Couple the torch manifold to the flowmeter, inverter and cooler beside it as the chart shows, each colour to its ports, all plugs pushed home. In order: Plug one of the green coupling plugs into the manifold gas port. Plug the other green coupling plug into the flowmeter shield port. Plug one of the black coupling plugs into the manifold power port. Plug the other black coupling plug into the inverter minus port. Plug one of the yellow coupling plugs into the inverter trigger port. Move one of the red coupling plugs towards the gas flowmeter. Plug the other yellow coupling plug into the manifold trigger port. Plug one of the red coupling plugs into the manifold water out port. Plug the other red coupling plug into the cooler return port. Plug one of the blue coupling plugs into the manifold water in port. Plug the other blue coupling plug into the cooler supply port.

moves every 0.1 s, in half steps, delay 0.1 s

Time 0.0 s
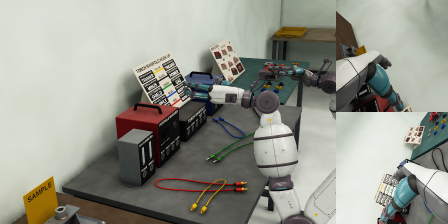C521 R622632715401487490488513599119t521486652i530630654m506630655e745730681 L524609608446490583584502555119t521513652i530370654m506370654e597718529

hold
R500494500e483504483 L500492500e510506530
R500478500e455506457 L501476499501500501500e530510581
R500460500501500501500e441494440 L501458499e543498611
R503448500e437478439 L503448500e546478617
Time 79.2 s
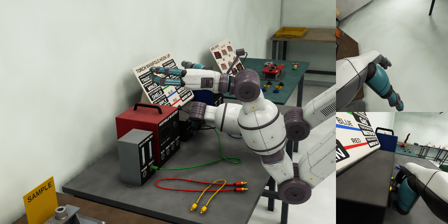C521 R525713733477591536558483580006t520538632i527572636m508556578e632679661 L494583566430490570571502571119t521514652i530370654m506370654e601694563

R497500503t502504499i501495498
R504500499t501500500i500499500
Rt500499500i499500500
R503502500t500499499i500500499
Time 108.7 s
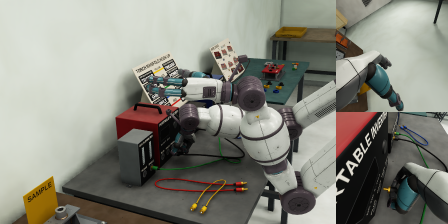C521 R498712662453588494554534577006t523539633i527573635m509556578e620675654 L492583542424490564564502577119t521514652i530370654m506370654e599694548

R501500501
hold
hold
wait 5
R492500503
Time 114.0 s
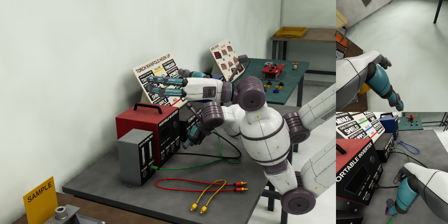C521 R512693646441581505539522589041t521516646i522602649m509554592e631682660 L492583542424490564564502577119t521514652i530370654m506370654e599694548

R516486452504464499500t503496507i500502506e520502525
R515488450504464499500t501498503e519504521
R516492449504466501500t502500501e520504522
R516492452503466503500t502499500
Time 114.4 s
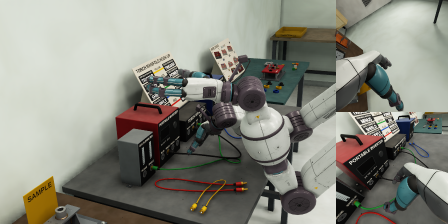C521 R515691637442581494517519597046t522512654i522604655m509554592e634683664 L492583542424490564564502577119t521514652i530370654m506370654e599694548

R516492449503464503500t499499500
R517496450504464501500
R516498449504466501500
R515500450503466503500e517498522
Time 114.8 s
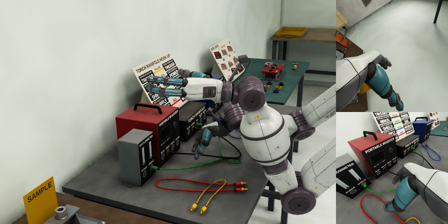C521 R518689625444581482491515598047t522512654i522604655m509554592e638683668 L492583542424490564564502577119t521514652i530370654m506370654e599694548

R515504447503464503500e517498525
R515504450503464503500e516498521
R515508450500466503500e517500519
R513508449501466504500
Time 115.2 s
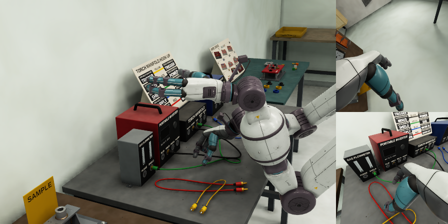C521 R522690611449580469462512592047t522511654i522604655m509554592e642683674 L492583542424490564564502577119t521514652i530370654m506370654e599694548

R512514447501464504500
R510514449501464504500
R508516449501466504500e512494517
R506518450501466504500e509492517
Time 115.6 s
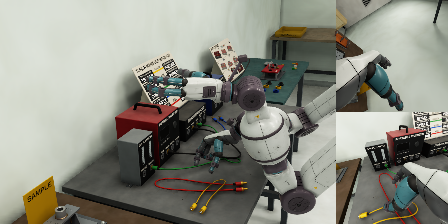C521 R525693601456580460442509581047t522511654i522604655m509554592e645683676 L492583542424490564564502577119t521514652i530370654m506370654e599694548

R506522450501464504500e507494515
R505528449500464506500e506498514
R502528449499466504500e503496511
R499528452499466504500e500492508
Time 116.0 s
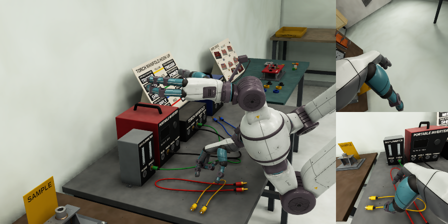C521 R526699589465580451423505563047t522511654i522604655m509554592e646682679 L492583542424490564564502577119t521514652i530370654m506370654e599694548

R496528455500468506500e497492506
R495532459499472504500e496496501
R495530462497484503500e493504490
R494524469
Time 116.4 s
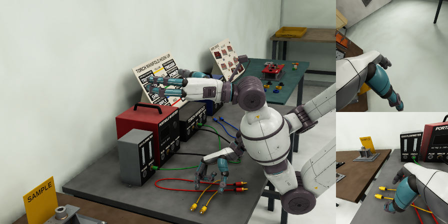C521 R526706578474579444410502544047t522511654i522604655m509554592e644681679 L492583542424490564564502577119t521514652i530370654m506370654e599694548

R497516480
R497504494500500500500
hold
hold
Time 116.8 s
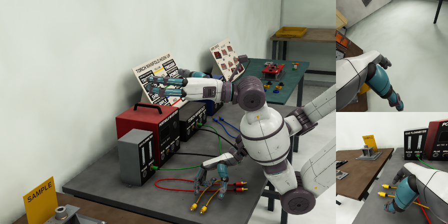C521 R525707575475579444410502544047t522511654i522604655m509554592e643682677 L492583542424490564564502577119t521514652i530370654m506370654e599694548

hold
R500500500
R500498492
R501498476
R501500462
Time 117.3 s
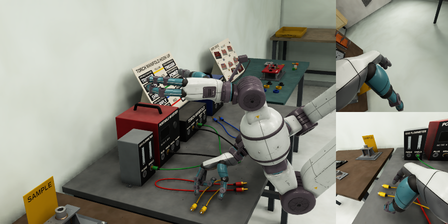C521 R525707575475579444410503544047t522511654i522604655m509554592e643682676 L492583542424490564564502577119t521514652i530370654m506370654e599694548

R501506453
R499516458499502501500
R499530466e498516470
R501536479e501512482
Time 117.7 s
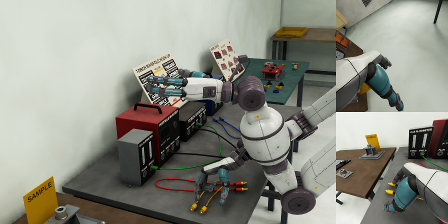C521 R525709566474578443410503544047t522511654i522604655m509554592e641685669 L492583542424490564564502577119t521514652i530370654m506370654e599694548

R501528490
R499520499
R494508503
R489502506
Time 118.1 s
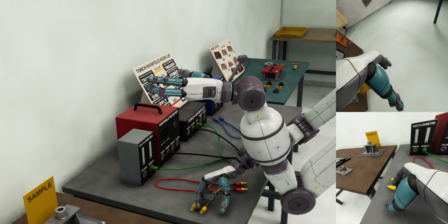C521 R525715563474578443411502545047t522511654i522604655m509554592e642687666 L492583542424490564564502577119t521514652i530370654m506370654e599694548

R480500509
R475500512
R476498513
R483496509
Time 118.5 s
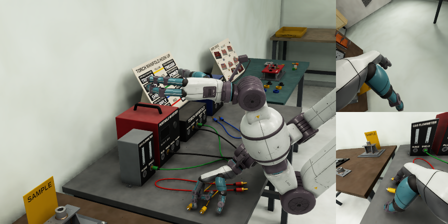C521 R521715565474578443411502545047t522511654i522604655m509554592e641686666 L492583542424490564564502577119t521514652i530370654m506370654e599694548

R494494503
hold
R503498500
hold
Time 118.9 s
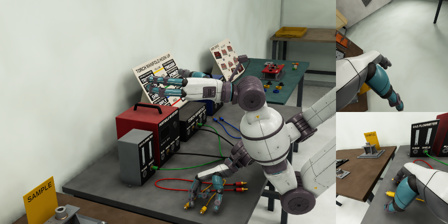C521 R519714566474578443411502545047t522511654i522604655m509554592e639686666 L492583542424490564564502577119t521514652i530370654m506370654e599694548

R500500500
hold
hold
R499500499t500501499i500500499
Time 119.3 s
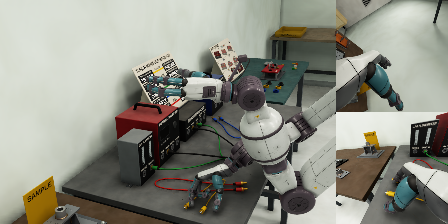C521 R520714566474578443411502545047t522511654i522604655m509554592e640686666 L492583542424490564564502577119t521514652i530370654m506370654e599694548

R499500496t500504494i500497493e494496500
Rt501508487i501493488e494496500
R499500496t502510481i502492484
R499500496t502508486i503491487
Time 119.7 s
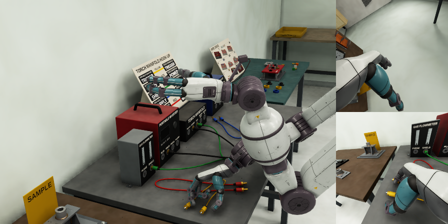C521 R519714565474578443411502545036t523519645i523597646m509554592e639685666 L492583542424490564564502577119t521514652i530370654m506370654e599694548

R499500496t501508492i502491492
R499500496t500507498i501490497
R500500494t500507499i501494499
R500498494t500503501i500499500
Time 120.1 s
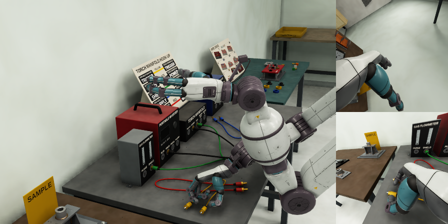C521 R519714564474578443411502545021t524529634i525585635m509554592e638685666 L492583542424490564564502577119t521514652i530370654m506370654e599694548

R499500496t501501499i501495499m500500499
R497512497t500498499i500499500m500500501
R499524499t500501499i500499500
R501530499i500499500m500500501
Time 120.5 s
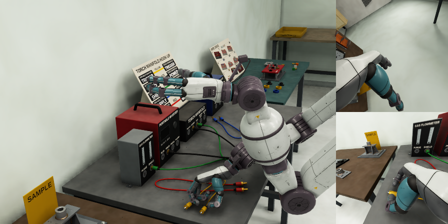C521 R519716564474578443411502545017t524530633i526582635m509554592e638686665 L492583542424490564564502577119t521514652i530370654m506370654e599694548

R501528501t500507498i501493497m500500497e506504497
R501522501t500501500i500500501m500501500
R499512501t500501501i500502501m500500501
R500508500i499504502
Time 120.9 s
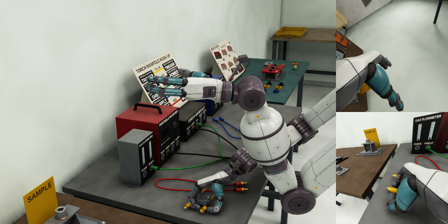C521 R519721564474578443411502545012t525534632i526579634m509554592e640687664 L492583542424490564564502577119t521514652i530370654m506370654e599694548

Ri499504502m500500501
Ri499504502
Rt499498501i499505502
Rt499500501i499501502
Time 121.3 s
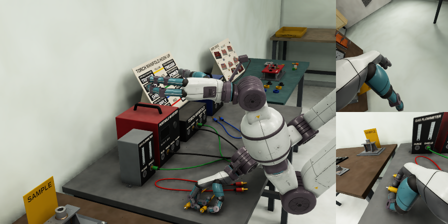C521 R519721564474578443410502545012t525535633i526580634m509554593e640687664 L492583542424490564564502577119t521514652i530370654m506370654e599694548

R497504500t499504500i500497501
R497502500
Ri500496501
Rt500503500i501496500
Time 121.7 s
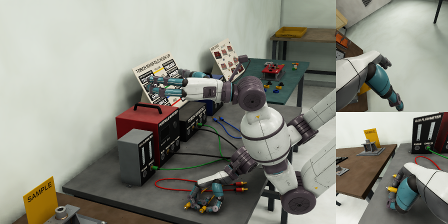C521 R519721564474578444411502545008t524538633i526578635m509554593e640687664 L492583542424490564564502577119t521514652i530370654m506370654e599694548

R501502499i501496500
Rt500502500i501495500
Rt500499500i499500500
Rt500502499i500496498m500500498
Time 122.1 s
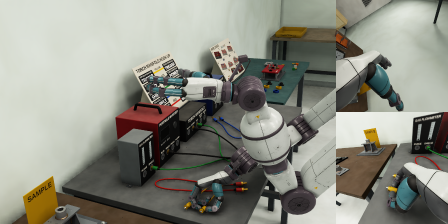C521 R519721564474578443411502545004t524540633i527574635m509554593e640687664 L492583542424490564564502577119t521514652i530370654m506370654e599694548

Rt501508497i501492496m500499496
Rt501512496i502489495
Rm500500496
R499498501t500507497i501493497m500500496
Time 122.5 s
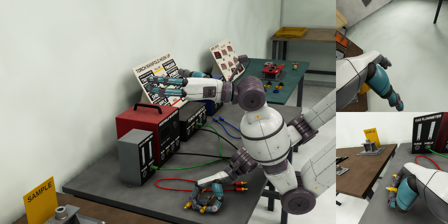C521 R519721564474578443411502545001t524541632i527572634m509553590e640687664 L492583542424490564564502577119t521514652i530370654m506370654e599694548

R499494501t500504499i500496499m500500496
R500486500i501496499m500500496
R501478499m500500496
R500464500m500500496
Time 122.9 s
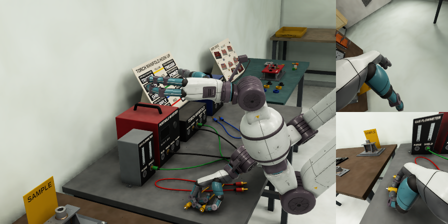C521 R519719564474578443411502545001t524541633i527573635m509554584e640687664 L492583542424490564564502577119t521514652i530370654m506370654e599694548

R500450500e483484509
R500444500m500501497e480480512
R501446499e482482507
R500466500e487488504
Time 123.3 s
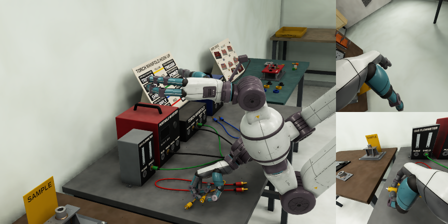C521 R519708564474578443411502545002t524541633i527573635m509554580e637684666 L492583542424490564564502577119t521514652i530370654m506370654e599694548

Rm500501499
hold
hold
hold
R502496516501504499500t502505498i501494497
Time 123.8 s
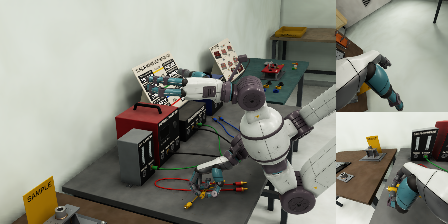C521 R519705564474578443411502545002t524541633i527573635m509556579e635683666 L492583542424490564564502577119t521514652i530370654m506370654e599694548

R505490535500510497500t502506497i501493496
R507486554499520496500
R511488566501530493500t501508497i501492496e519506512
R516488573500534492500t501509497i501491496e520504514
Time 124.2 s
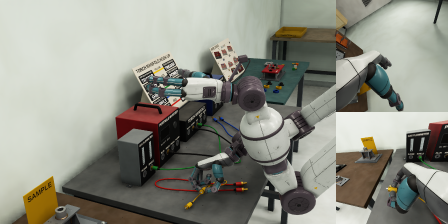C521 R520703573470579446416505554002t524541632i527572635m509556579e639684669 L492583542424490564564502577119t521514652i530370654m506370654e599694548

R516486576500534492500t502511496i502490495e520504514
R518490579500534492500t502512495i502488494e520506514
R520492583500536492500t502514494i502487493e522506515
R521492584500536492500t502515493i503485492e522506515
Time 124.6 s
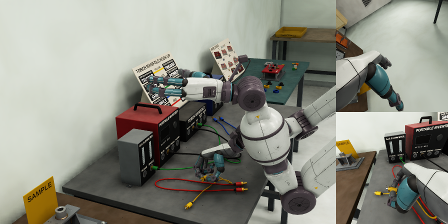C521 R524700590462580454433510574001t524542633i527572635m509556579e644685673 L492583542424490564564502577119t521514652i530370654m506370654e599694548

R520492586500534492500t503517492i503484491e522504515
R521496587498534490500e523504517
R521498587497534492500e522502515
R520498589497536492500e522502515
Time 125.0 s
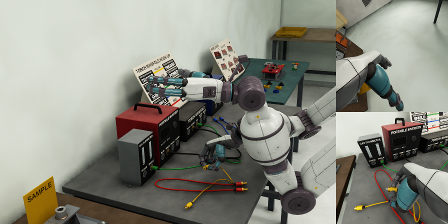C521 R527699607456582462452514587000t523543632i529571635m509556579e648686675 L492583542424490564564502577119t521514652i530370654m506370654e599694548

R519500590497536492500e519502512
R516500587496534493500e517502511
R516504587496534493500e517502511
R513506587496536493500e511500508
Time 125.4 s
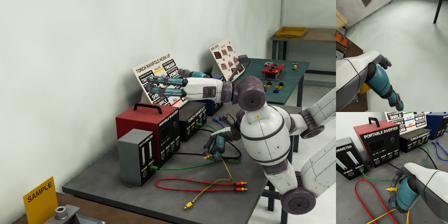C521 R532699628451583472479521596000t523543632i530571635m509556579e654686679 L492583542424490564564502577119t521514652i530370654m506370654e599694548

R509506586496536493500e509500505
R503508583494534494500e504502501
R500510581494534494500e500502500
R496512576496536496500e496500496
